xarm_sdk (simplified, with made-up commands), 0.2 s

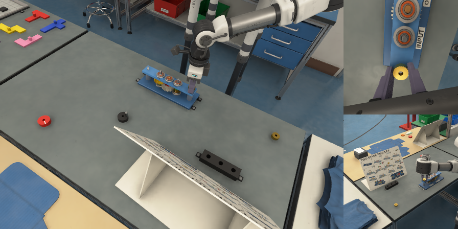R 560 74 80, 0 -1 -100, -94 -33 0, 27. Base. Camera 1132 273 662, -56 -26 -79, -52 85 9
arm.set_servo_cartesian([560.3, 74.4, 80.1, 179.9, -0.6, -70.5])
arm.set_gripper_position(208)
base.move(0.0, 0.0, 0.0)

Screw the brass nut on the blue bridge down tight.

arm.set_servo_cartesian([559.8, 76.4, 79.1, 180.4, -0.5, -100.5])
arm.set_gripper_position(3)
base.move(0.1, 0.0, 0.0)
